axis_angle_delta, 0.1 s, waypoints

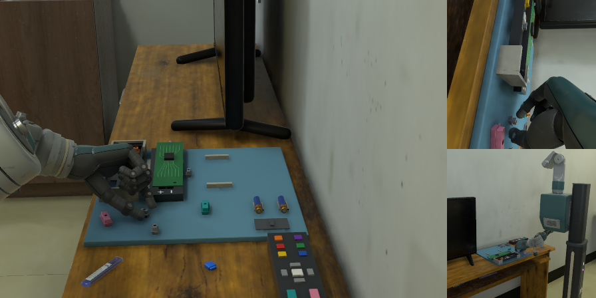R 402 -132 28, 57 -50 -65, 72 68 12, 7, tips 15 31 125, 15 62 125, 7 43 73, -10 41 64, -21 39 58. Base. Camera 253 -1047 516, 27 88 -39, 95 -30 -1

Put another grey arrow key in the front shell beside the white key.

position: 0.0 0.0 2.0; rotation: 0.63 0.78 0.01 3.7; gripper: 0.7; thumb: 0.0 0.1 0.0; index: 0.1 0.0 0.0; middle: 0.0 0.0 0.0; ring: 0.0 -0.1 0.1; little: 0.0 0.0 0.0
base: 0.0 0.0 0.0
